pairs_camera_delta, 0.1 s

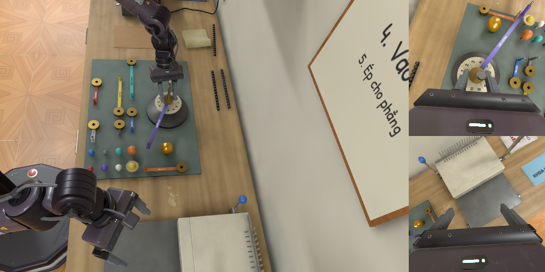R -159 223 664, 30 61 73, -32 79 -53, 110. L -132 -142 1096, 1 85 52, -94 19 -29, 37. Base. Camera 984, 16 -50 -85

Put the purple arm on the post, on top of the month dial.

R: position x=+0 y=+0 z=+0 | L: position x=-1 y=+2 z=+3 rotation rx=+0.0 ry=-0.1 rz=+0.0 grip=+15 | base forward=+0 left=+0 turn_left=+0.0
